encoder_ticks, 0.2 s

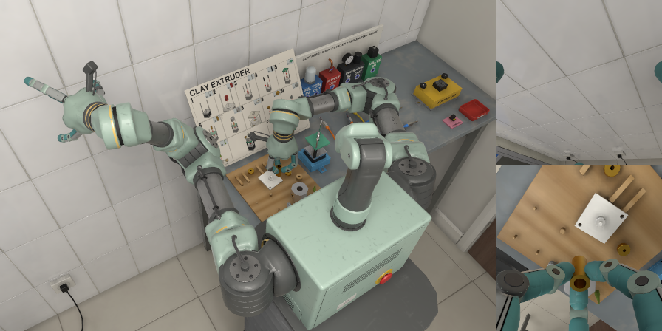R joints 77 38 -84 120 -138 114 -57, 419 -148 131, 1 0 -100, 18 -98 0, 11, tips 0 -14 146, 12 7 146, -12 6 146. L joints 83 -16 34 120 21 -144 101, 572 356 542, 91 24 -35, 25 -97 -2, 142, tips 0 82 147, 71 -41 147, -71 -41 147. Torso joints 450. Base. Camera -254 419 1236, 52 -35 -78, -54 -84 1
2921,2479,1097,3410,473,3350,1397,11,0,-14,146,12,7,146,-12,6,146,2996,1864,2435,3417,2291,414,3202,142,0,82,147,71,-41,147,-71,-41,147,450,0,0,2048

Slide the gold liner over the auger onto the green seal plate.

2985,2550,1109,3407,535,3372,1310,0,0,-1,140,-4,-2,136,3,-1,137,2997,1864,2435,3416,2290,414,3202,142,0,82,147,71,-41,147,-71,-41,147,449,0,0,2048
